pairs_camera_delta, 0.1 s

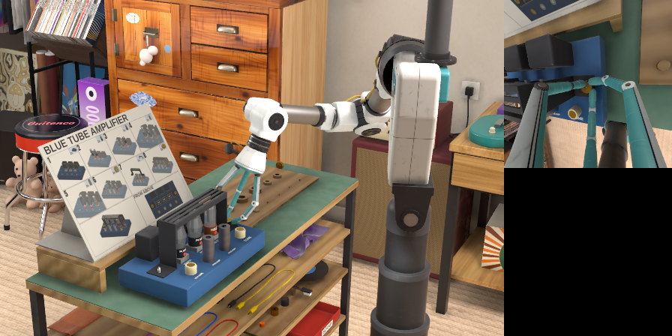R -65 136 2160, -38 91 14, 84 27 48, 13, tips 0 -12 197, 12 1 198, -4 14 196. Base. Camera 992, 1 -93 -37

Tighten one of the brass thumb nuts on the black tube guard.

position x=-2 y=+1 z=-3 rotation rx=-0.1 ry=-0.5 rz=-0.2 grip=-1 thumb thumb_x=+0 thumb_y=-1 thumb_z=+0 index index_x=+1 index_y=+1 index_z=+0 middle middle_x=-2 middle_y=+0 middle_z=+0 | base forward=+0 left=+0 turn_left=+0.0
